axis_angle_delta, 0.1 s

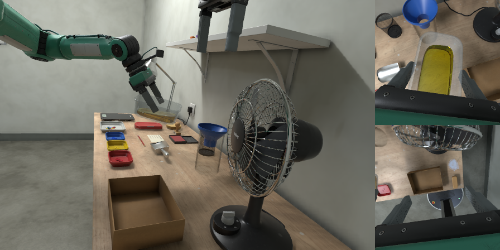R 578 23 449, 0 0 -100, 0 -100 0, 110. L 562 351 267, 55 -13 -82, -43 -89 -15, 90. Camera 359 -389 400, 39 89 -25, 92 -37 12

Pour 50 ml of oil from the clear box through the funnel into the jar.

right position: 0.0 0.0 0.0; rotation: 0.80 -0.59 -0.12 0.1
left position: 4.7 1.5 0.4; rotation: 0.89 0.21 -0.39 2.6; gripper: 8.0
